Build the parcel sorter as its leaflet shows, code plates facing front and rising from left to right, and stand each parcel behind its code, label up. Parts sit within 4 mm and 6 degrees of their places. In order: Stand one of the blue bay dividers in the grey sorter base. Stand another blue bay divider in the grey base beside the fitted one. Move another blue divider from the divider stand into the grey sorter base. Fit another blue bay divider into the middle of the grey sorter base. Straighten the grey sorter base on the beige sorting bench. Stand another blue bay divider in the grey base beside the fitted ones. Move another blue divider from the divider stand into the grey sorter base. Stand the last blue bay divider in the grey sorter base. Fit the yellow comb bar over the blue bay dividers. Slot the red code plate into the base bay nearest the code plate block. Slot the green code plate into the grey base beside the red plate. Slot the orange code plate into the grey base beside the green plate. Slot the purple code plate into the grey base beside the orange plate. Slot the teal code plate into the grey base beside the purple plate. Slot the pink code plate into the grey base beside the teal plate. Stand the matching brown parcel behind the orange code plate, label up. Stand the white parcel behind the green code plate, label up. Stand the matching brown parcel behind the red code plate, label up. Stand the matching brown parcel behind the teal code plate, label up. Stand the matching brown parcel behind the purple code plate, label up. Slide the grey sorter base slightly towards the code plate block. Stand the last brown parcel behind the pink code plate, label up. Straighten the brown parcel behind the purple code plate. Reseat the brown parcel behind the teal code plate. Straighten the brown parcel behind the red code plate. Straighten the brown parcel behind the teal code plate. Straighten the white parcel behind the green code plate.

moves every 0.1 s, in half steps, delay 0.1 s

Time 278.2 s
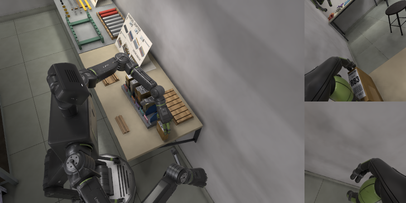C553 R553765336501600500597498522026t515526625i524567625m506567625r490540566l478539559e477716272 L522802429503600494457507590096t515509624i524398625m506398625r490460566l479461559e457743503

Lt500499500i500502500m500506500
Lm500506500
Lt500494502i499504501m500502501r500500499
Lt500487503i500507502m500503501r500500497l500499498
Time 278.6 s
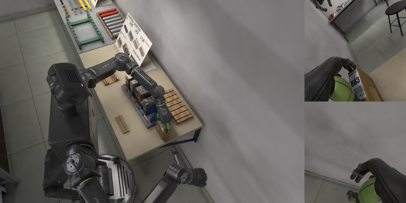C553 R553765336501600500597498522026t515526625i524567625m506567625r490540566l478539559e477716272 L522802429503600494457507590092t515509624i524401625m506401625r490460566l479461559e457743503

Lt500483504i500509502m500506501l501500497
Lm500507500r500500497l501500497
L498486501500498500500i499510501m500508500r500500497l501500498
L497464503500496500500l500500498
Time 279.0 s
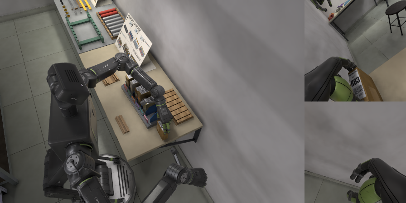C553 R553765336501600500597499522026t515526625i524567625m506567625r490540566l478539559e477716272 L522800429503600494456507590090t515507625i524402625m506401625r490460562l479461556e457743504

L495446506500482500500i499509501m500507500r500500497l500500498
L493436511500462500500
L491432513500448500500r500500497l500499498
L490430516500442500500
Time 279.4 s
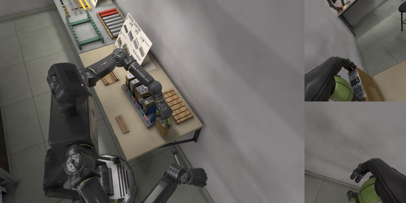C553 R553765336501600500597499522026t515526625i524567625m506567625r490540566l478539559e477716272 L521788431504600495436506576090t515507625i524402625m506402625r491460559l479460554e453735508

L490426516501438502500
L491426513501438502500r499499498l500499498
L492430515500438500500e502464501
L488434516500438500500e509462495
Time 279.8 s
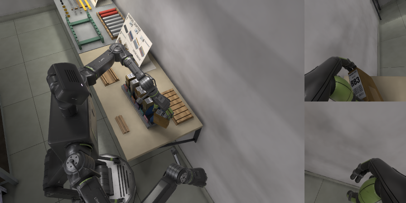C553 R553764336501600500597499522026t515526625i524567625m506567625r490540566l478539559e477716272 L519771435505600498406506533090t515507625i524402625m506402625r490459557l478459551e452727509

L483446526500438500500r500498499l500499499
L477468542500438500500
L473486556500438500500
L468496562501438502500
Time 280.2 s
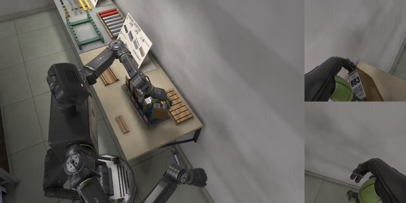C553 R553765336501600501597499522026t515526625i524567625m506567625r490540566l478539559e477716272 L515765443506600500400506492090t515507625i524402625m506402625r490457556l478458551e451723510

L468500562501442502500
L471500557501446502500e490490507
L476506545501458502500
L485516525501476502500
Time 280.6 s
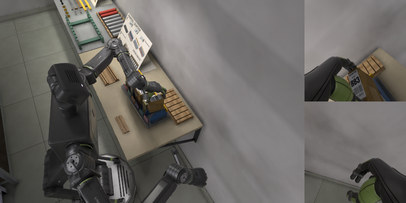C553 R553765336501600500597498522026t515526625i524567625m506567625r490540566l478539559e477717272 L509766456505600503412506453090t515507625i524402625m506402625r490457556l478458551e449722511

L493518511500488500500
hold
L498502501
hold
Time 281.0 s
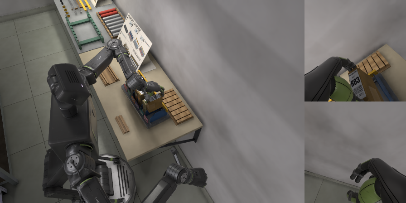C553 R553765336501600500597498522026t515526625i524567625m506567625r490540566l478539559e477717272 L508769457505600503414506450090t515507625i524402625m506402625r490457556l478458551e449724511

hold
hold
L499514502501500502500
L499534504501498502500
L499552502
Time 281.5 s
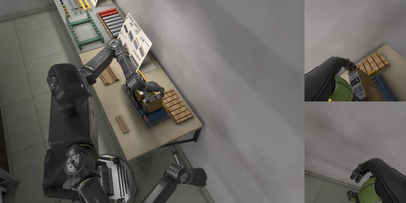C553 R553764336501600500597498522026t515526625i524567625m506567625r490540566l478539559e477717272 L508771457504600503414505450090t515507625i524402625m506402625r490457556l478458551e449726511

L498560501
L501562502
L503560503
L504548505e501518498
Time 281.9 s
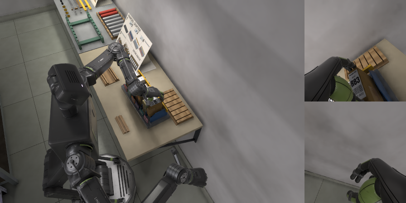C553 R553765336501600500597499522026t515526625i524567625m506567625r490540566l478539559e477717272 L509785458504600503414505449090t515507625i524402625m506402625r490457556l478458551e450733511

L503534503t499486502i500509501
L501516502
hold
hold
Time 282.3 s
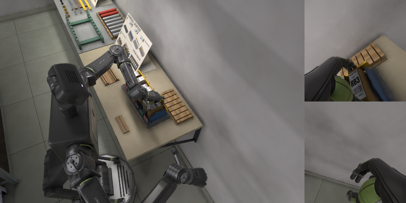C553 R553765336501600500597498522026t515526625i524567625m506567625r490540566l478539559e477717272 L510791458504600503414505449089t514506625i524402625m507402625r490457556l478458551e450734510

hold
hold
L501502502501498498500t502486503
L503508503503496497500
L501510502
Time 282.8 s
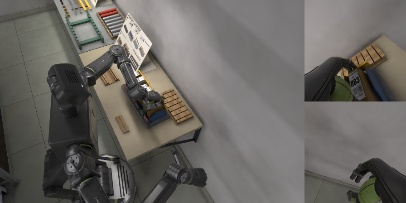C553 R553765336501600500597498522026t515526625i524567625m506567625r490540566l478539559e477717272 L511792459505600505415506448090t515507625i524402625m507402625r490457556l478458551e450735510

L498508501
hold
L498502501
hold
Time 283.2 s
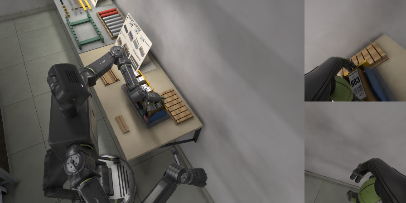C553 R553765336501600500597499522026t515526625i524567625m506567625r490540566l478539559e477717272 L511794459505600505415507447090t515507625i524402625m507402625r490457556l478458551e450736510

hold
hold
Lt498509497i500499500m500493499r500502501l501501502
Lt497514495i500500501
Lt497515494i500501501
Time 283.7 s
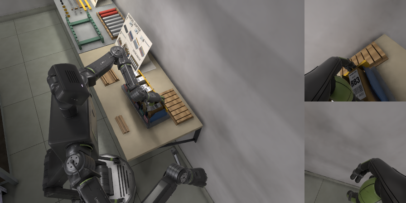C553 R553765336501600500597498522026t515526625i524567625m506567625r490540566l478539559e477717272 L511794459505600505415507447096t513516621i524401625m507396625r490459557l479459552e450736510

Lt499506498i500499500m500496500r500502501l501501501
Lt500496501i500496499m500499500
Lm500499501l501501501
Li499498500m499500501r500502501l501501501
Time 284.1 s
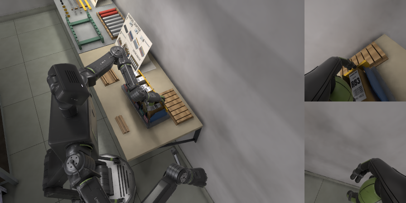C553 R553765336501600500597498522026t515526625i524567625m506567625r490540566l478539559e477717272 L511794459505600505415507447096t513515621i524398625m507394625r490461558l479460553e450736510

Lt501496502i498500500m498500501l501501501
Li498500500m498500500l501501501
Lt500498501i498499500l501501501
Lt500501500i499499500
Li499499500
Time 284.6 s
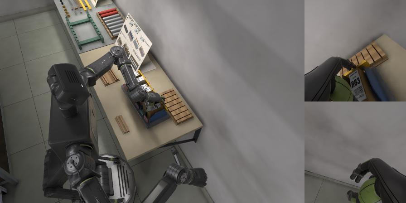C553 R553765336501600500597498522026t515526625i524567625m506567625r490540566l478539559e477717272 L511794459505600505415507447096t513513623i521397625m505394625r491463559l480462554e450736510

L496496501i500497499
L496478501
L495456506i500497499
L480444531
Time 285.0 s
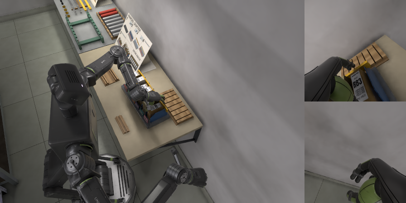C553 R553765336501600500597499522026t515526625i524567625m506567625r490540566l478539559e477717272 L510790459505600505415507448096t513514622i521394624m504394625r491463559l480462554e450734510

L466446552
L472466540i500498499
L488488516
hold
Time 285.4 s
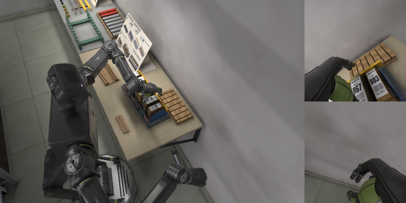C553 R553764336502600500597498522026t515526625i524567625m506567625r490540566l478539559e477717272 L505782467505600505415507448096t513514622i521392623m504394625r491463559l480462554e440730516

Li500502501
hold
Li500501501
L484488522t502498501i502502501m502500500r499497507l500500503e471486515
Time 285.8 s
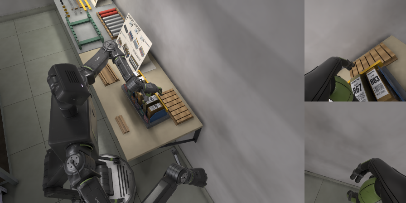C553 R553765336501600500597499522026t515526625i524567625m506567625r490540566l478539559e477717272 L506782467505600505415507448096t513514622i521393624m504394625r491463559l480462554e440730516

L462468560498502501500
L446456583i502500500
L446456583l500500501
L458476563498500501500l500500501
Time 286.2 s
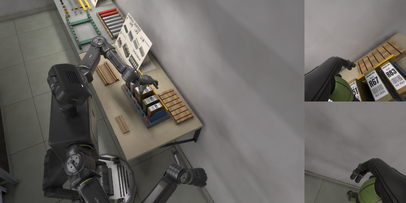C553 R553764336502600500597498522026t515526625i524567625m506567625r490540566l478539559e477717272 L496775482505600504415506448096t515512623i523395625m506394625r490460566l479462558e418727522

L477504534
L491516513l500499501
hold
Ll500499501
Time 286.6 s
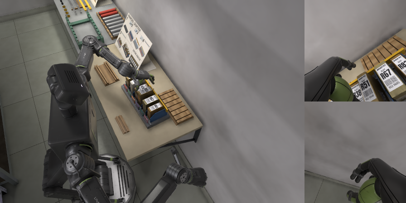C553 R554765336501600500597499522026t515526625i524567625m506567625r490540566l478539559e478717272 L493776486505600503415505448096t515512623i524396625m506394625r490460566l478461559e411727522

hold
hold
hold
Lt499506498i498497499m498494499r500500497l501500498
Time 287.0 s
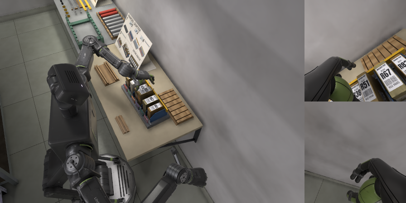C553 R553764336501600500597498522026t515526625i524567625m506567625r490540566l478539559e477717272 L493776486505600503415505448096t515512623i523396625m506393625r490460566l478461559e411727522

hold
Lt499506498m498495499
Li500497499m499496500r500501498l500501498
Li500497499r500501498
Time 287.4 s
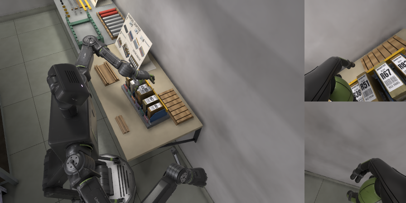C553 R553764336501600500597499522026t515526625i524567625m506567625r490540566l478539559e477717272 L493776486505600503415505448096t514518621i522393624m504387624r490460563l479461557e411727522

Li500497499m500498500r500501498
Li500497498r500501498l501501498
Li500497498r500501498
Lr500501498
Li500497499r500501498
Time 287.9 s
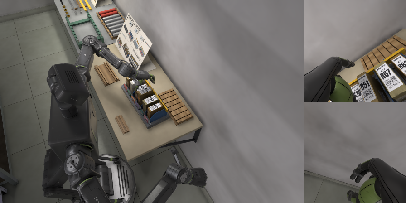C553 R553764336501600500597498522026t515526625i524567625m506567625r490540566l478539559e477717272 L493776486505600503415505448096t514519620i522392623m504385624r490462561l479462554e411727522

hold
hold
L498514499500502500500i500497499
L499532498i500497498
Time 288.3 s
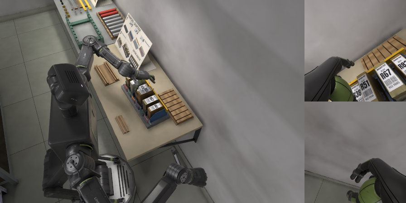C553 R553764336501600500597498522026t515526625i524567625m506567625r490540566l478539559e477717272 L493777486504600503414505449096t514519620i522388622m504385624r490462559l479462554e411727522

L499542498499502498500
L498542499
L496536499i500497499
L498526499
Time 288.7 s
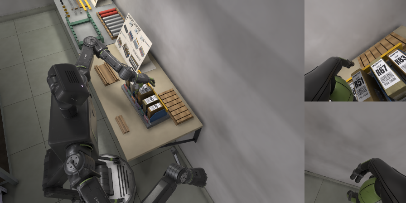C553 R553764336501600500597499522026t515526625i524567625m506567625r490540566l478539559e477717272 L493786486505600503414506449096t514519620i522389622m504385624r490462559l479462554e412730522

L498514499
Li500498499
hold
hold
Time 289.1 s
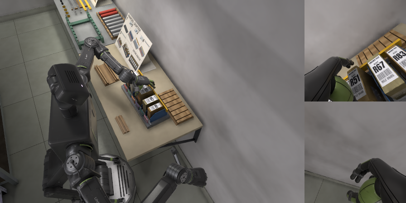C553 R553764336501600500597498522026t515526625i524567625m506567625r490540566l478539559e477717272 L493789486505600503414506449096t514519620i522385620m504385624r490462559l479462554e412730522

Lt501489504i502513505m502514501r500497507l500499506
hold
Li502515503r500498505
Lt500494501i500504501m501505500l500499501
Lt500495501i500502501m500501500
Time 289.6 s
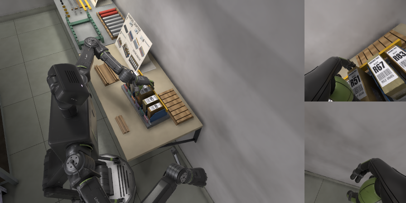C553 R553764336501600500597499522026t515526625i524567625m506567625r490540566l478539559e477717272 L493788486505600503414506449096t515511623i524398625m506398625r490460566l479462560e412730522

Lt500489503i499504502m500503501r500500498l500499498
Lt500485504i499509503m500506501r500500497l501500497
Lm500507500r500500497l501499497
L502498499t500485503i500510502m500508500r500500497l501499497
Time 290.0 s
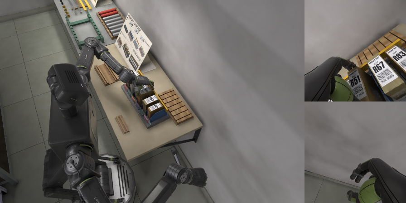C553 R553764336501600500597498522026t515526625i524567625m506567625r490540566l478539559e477717272 L493788486505600503414506449096t515508624i524397625m506398626r490460563l479461557e412730522

L503494497r500500497
L504490493t501485503r500500497l500500498
L504488493
L502490493r500499497l500500498
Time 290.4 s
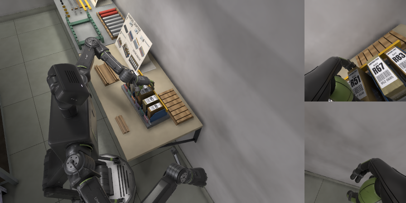C553 R553765336501600500597499522026t515526625i524567625m506567625r490540566l478539559e477717272 L494787485505600503414506449094t515508624i524398625m506399625r490460560l479460554e414730522

hold
Lr500499498l500499498
hold
Li499509502r499499498
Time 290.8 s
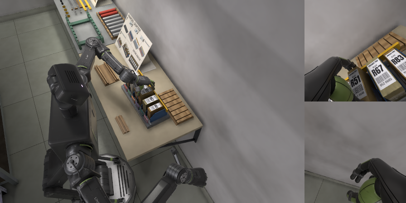C553 R553764336501600500597498522026t515526625i524567625m506567625r490540566l478539559e477717272 L494787484505600503414506449094t516508624i524398625m506399625r490459557l478459552e414730522

hold
L501500502
L501502504
L501504502499502498500r500499499l500499499
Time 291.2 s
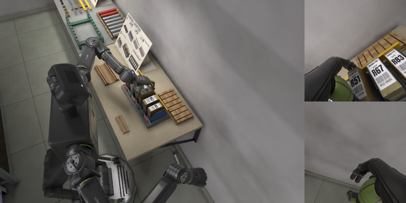C553 R553764336501600500597498522026t515526625i524567625m506567625r490540566l478539559e477717272 L495787485505600503414506449094t516508624i524398625m506399625r490458556l478459552e414730522

L498504501
L498504499
L498502499
hold
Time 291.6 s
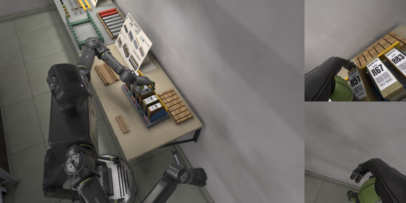C553 R553764336501600500597498522026t515526625i524567625m506567625r490540566l478539559e477717272 L495788485506600503414506450094t515508624i524398625m506399625r490457556l478458551e414731522

hold
Lt498510496i501493498m500493499r500501501l501501501
Lt497515494
Lt497515494i501494498m501493499r500501501
Lt499504498i499497498m499496499r500502501l501501501
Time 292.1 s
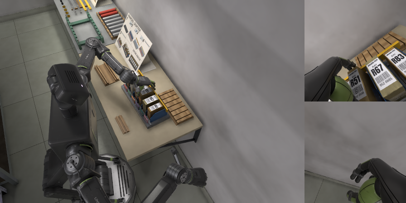C553 R553764336501600500597499522026t515526625i524567625m506567625r490540566l478539559e477717272 L495789485506600502414506450096t513521620i525392623m506392625r490459557l478459552e414731522

Lt500497502i498497499m498498500
Ll501501501
Lt501497502i499497499r500502501l501501501
hold
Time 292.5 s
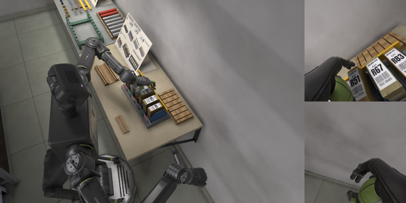C553 R553764336501600500597498522026t515526625i524567625m506567625r490540566l478539559e477717272 L495789485506600502414506450096t513517621i523390623m505390624r490461558l479460553e414731522

Lt500498501i499499500l501501501
Lt500499500l501501501
hold
hold
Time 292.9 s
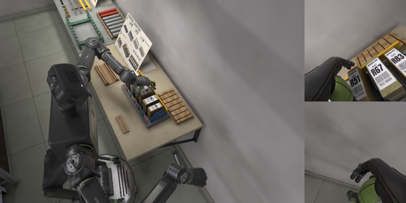C553 R553764336501600500597498522026t515526625i524567625m506567625r490540566l478539559e477717272 L495789485506600502414506450096t513516621i522391623m505390625r490462559l479461554e414731522

L498480499
L501460496
L510452478500498500500e532484497
L520458461
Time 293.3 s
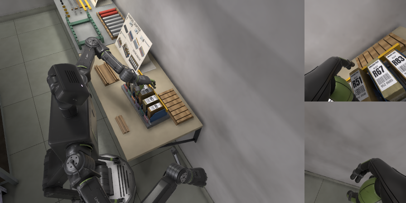C553 R553764336501600500597498522026t515526625i524567625m506567625r490540566l478539559e477717272 L495783484506600502414506450096t513516621i521391623m505390625r490462559l479462554e416729522

L515474473
L503490491502500501500
hold
hold
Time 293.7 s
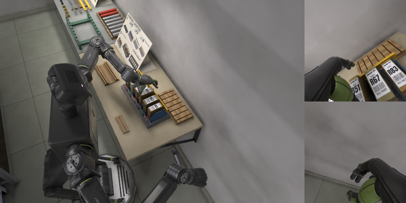C553 R553765336501600500597499522026t515526625i524567625m506567625r490540566l478539559e477717272 L498779479505600503414506450096t514516621i521391623m505390625r490462559l479462554e422728521

hold
hold
L516492470500498500500t502496502i502503501m502503501r500498507l500500504
L531486445
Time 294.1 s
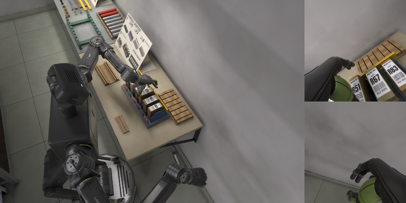C553 R553764336502600500597498522026t515526625i524567625m506567625r490540566l478539559e477717272 L499778477505600503414506449096t514515622i522393624m505391625r490462560l479462555e425728521

L526498455
L510516478l500500502
L498516494
hold
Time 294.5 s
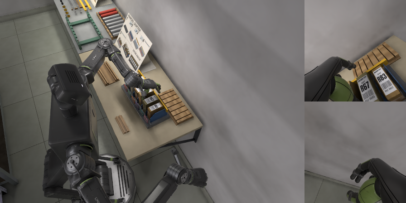C553 R554765336501600500597499522026t515526625i524567625m506567625r490540566l478539559e477717272 L503780470505600504414506449096t515512623i523398625m506393625r490460566l479462558e434729518

Ll500499501
hold
Lt499506498i498497499m498493499r499500497l500500497
Lt499507497l500500497
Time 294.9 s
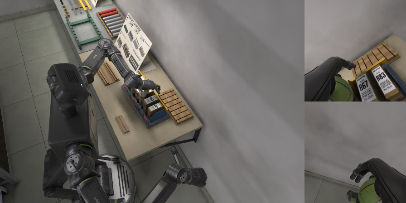C553 R553764336501600500597498522026t515526625i524567625m506567625r490540566l478539559e477717272 L503780470505600503414506449096t515513623i523398625m506392625r490460565l479461559e434729518

Li499497499m498493498r500500497
Li500497499m499496499r500501498l501501498
Li500497499r500501498
Li500497499m500498500r500501498
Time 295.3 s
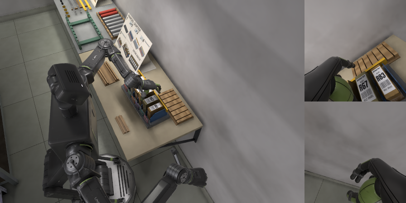C553 R553765336501600500597499522026t515526625i524567625m506567625r490540566l478539559e477717272 L503780470505600503414506449096t515519620i522394624m504385624r490461562l479462556e434729518

Li500497499r500501498
Li500497499r500501498
Li500497499r500501498
Li500497499
Li500497499
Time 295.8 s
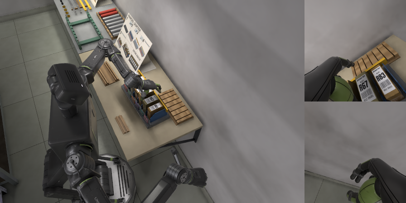C553 R553765336501600500597498522026t515526625i524567625m506567625r490540566l478539559e477717272 L503780470505600503414506449096t515519620i522388622m504383624r490462559l479462555e434729518

Li500497499
Li500497499
L498500501i500497498
L496514501
L494532502499502498500
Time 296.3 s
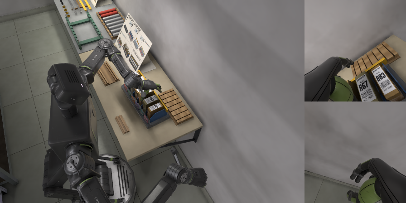C553 R553765336501600500597498522026t515526625i524567625m506567625r490540566l478539559e477717272 L503783471505600503414506449096t515519620i522385620m504383624r490462559l479462555e434730518

L497540503i500502501e496510501
L497542503
L498536501501500498500
L498528499
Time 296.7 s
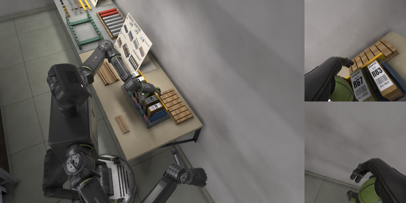C553 R553764336501600500597498522026t515526625i524567625m506567625r490540566l478539559e477717272 L503791471506600504414507450096t515519620i522387621m504383624r490462559l479462555e433733518

L498514499
L498504501
hold
hold
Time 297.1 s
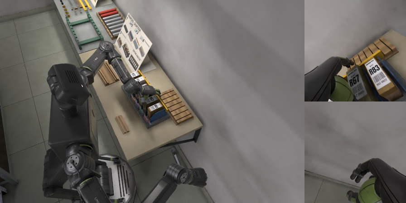C553 R553764336501600500597498522026t515526625i524567625m506567625r490540566l478539559e477717272 L503793471507600504414508450096t515519620i522387621m504383624r490462559l479462555e434734518

Lt500488504i502517504m502516501r500497507l500499505
hold
Lt500489503i501514503
Lt501496502i500505502m501502501
Lt501489504i500509502m500503501
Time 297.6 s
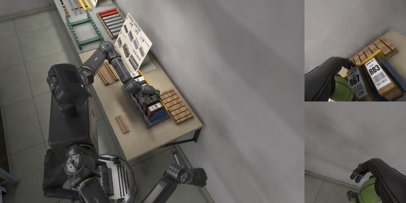C553 R553765336501600500597498522026t515526625i524567625m506567625r490540566l478539559e477717272 L503793471507600504414508449096t514514622i524397624m506397625r490460566l479461560e434734518

Lt501484505i499512502m500506501r500500497l500500498
Lt500481504i499514502m500508500l501500497
L496494501r500500497
L494490502m500507501r500500497l501499497
